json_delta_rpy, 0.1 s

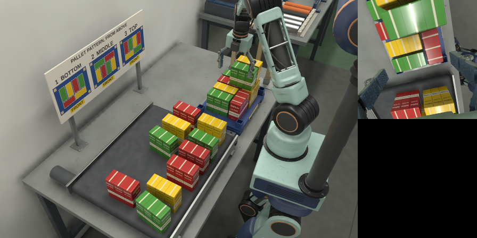R 322 -375 204, 1 -1 -100, -99 13 -1, 127. Base. Camera 56 843 1065, 29 -66 -69, -91 -41 0

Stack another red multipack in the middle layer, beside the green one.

{"arm": {"position": {"x": 6.2, "y": 27.0, "z": -2.2}, "grip": 0.93}}
